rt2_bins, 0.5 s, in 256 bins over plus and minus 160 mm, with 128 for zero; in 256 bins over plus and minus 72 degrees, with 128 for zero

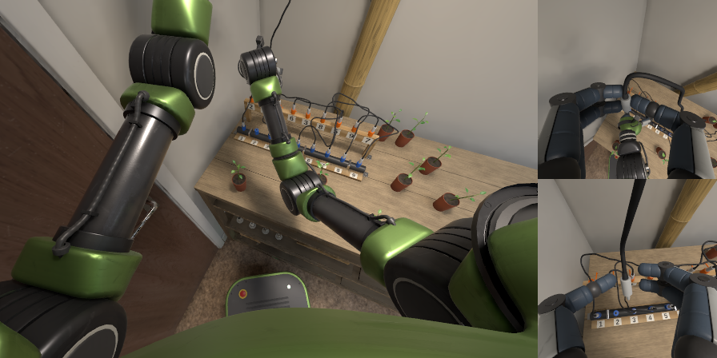R 783 -101 1175, 64 -49 -59, -55 -83 9, 27, tips 0 -22 130, 12 21 130, -12 22 131. L 786 -41 1497, 65 3 -76, -6 -99 -9, 6, tips 0 11 128, 12 -11 131, -12 -12 131. Base. Camera 103 -9 1610, 50 -7 -86, -13 -99 0

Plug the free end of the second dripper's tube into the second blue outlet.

0 124 130 131 132 145 118 201 128 128 128 128 128 128 128 128 128 128 128 128 128 128 128 255 128 128 128 128 128 128 128 128 128 128 128 128
